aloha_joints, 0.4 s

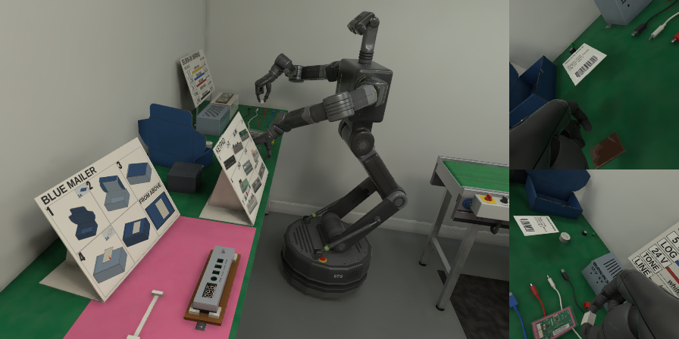R joints 66 51 -55 123 55 -87 48, 453 -174 199, 0 0 -100, 97 24 0, 5, tips 15 32 124, 16 59 126, 6 45 63, -10 43 56, -22 42 51. L joints 93 50 -120 108 -137 38 -116, 484 191 28, 1 0 -100, -93 36 -1, 37, tips 15 -10 117, 16 -80 112, 6 -44 74, -10 -40 66, -21 -39 59. Torso joints 313. Base. Camera 663 1741 726, -10 -89 -44, -99 7 8
[1.617, 0.878, -2.092, 1.892, -2.398, 0.664, -2.019, 0.39, 0.015, -0.010, 0.117, 0.016, -0.080, 0.112, 0.006, -0.044, 0.074, -0.010, -0.040, 0.066, -0.021, -0.039, 0.059, 1.159, 0.883, -0.963, 2.150, 0.968, -1.511, 0.841, 0.05, 0.015, 0.032, 0.124, 0.016, 0.059, 0.126, 0.006, 0.045, 0.063, -0.010, 0.043, 0.056, -0.022, 0.042, 0.051, 0.313, 0.000, 0.000, 0.000]

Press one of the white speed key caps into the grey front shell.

[1.575, 0.864, -2.085, 1.865, -2.438, 0.651, -1.998, 0.27, 0.016, -0.018, 0.106, 0.016, -0.074, 0.108, 0.006, -0.044, 0.074, -0.010, -0.040, 0.065, -0.022, -0.039, 0.059, 1.159, 0.883, -0.963, 2.149, 0.968, -1.511, 0.840, 0.01, 0.017, 0.049, 0.119, 0.019, 0.041, 0.119, 0.006, 0.044, 0.064, -0.010, 0.043, 0.056, -0.021, 0.041, 0.052, 0.313, 0.000, 0.000, 0.000]
